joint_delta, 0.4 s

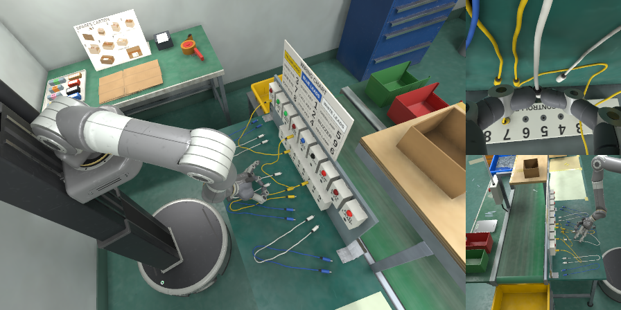R joints 48 85 11 114 -10 -67 -89, 523 -172 803, 75 -2 -66, 12 99 11, 5, tips 0 -21 159, 30 109 169, 0 7 161, -30 103 172. Torso joints 983. Base. Camera 286 -576 1781, 17 53 -83, 87 -48 -13

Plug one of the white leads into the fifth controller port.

R435459527447551593484495t500512493i500490505m500483488r500492503 T505 B500500500
